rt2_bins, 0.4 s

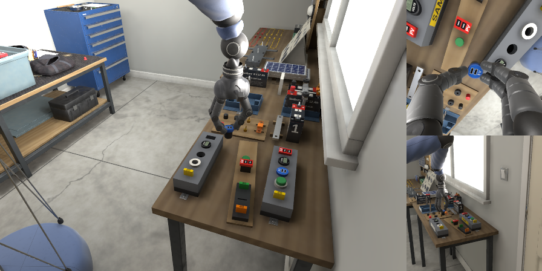R 672 -667 133, 2 0 -100, -76 65 -1, 25, tips 0 -24 176, 15 23 178, -15 24 178. Base. Camera 60 -1063 585, 63 53 -56, 64 -77 0

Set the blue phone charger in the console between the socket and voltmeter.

0 64 146 126 129 128 75 238 128 128 128 128 128 128 128 128 128 128 128 128
